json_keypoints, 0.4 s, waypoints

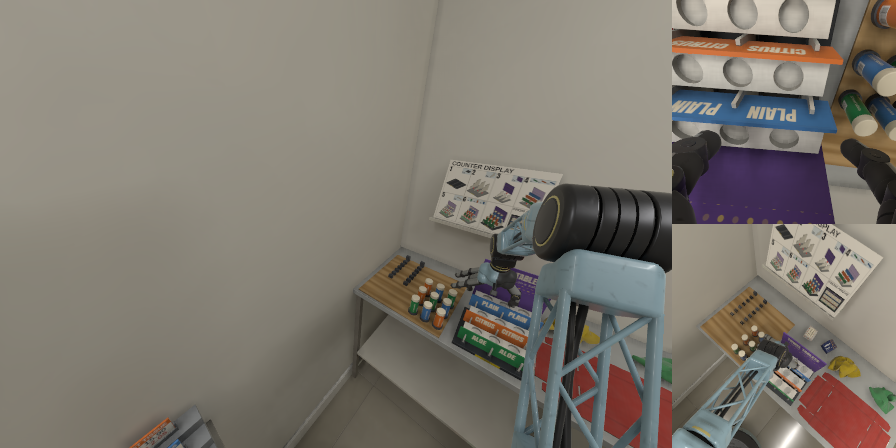R 788 -287 190, 24 -18 -95, 49 87 -4, 121, tips 0 -76 177, 30 125 157, 0 68 178, -30 124 157. Base. Camera 31 217 854, 88 14 -46, 16 -99 0
{"arm": {"points": [758.9, -265.3, 304.8, 753.2, -348.5, 193.6, 822.4, -226.4, 187.3], "thumb": [0.0, -75.6, 176.6], "index": [30.3, 124.8, 157.0], "middle": [0.0, 68.2, 178.2], "ring": [-30.3, 124.4, 157.2]}, "base": [0.0, 0.0, 0.000]}

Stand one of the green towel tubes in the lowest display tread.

{"arm": {"points": [759.0, -227.0, 309.6, 762.7, -295.7, 196.3, 811.4, -194.4, 192.3], "thumb": [0.0, -63.4, 176.2], "index": [30.3, 124.2, 157.0], "middle": [0.0, 50.3, 178.2], "ring": [-30.3, 124.8, 156.8]}}
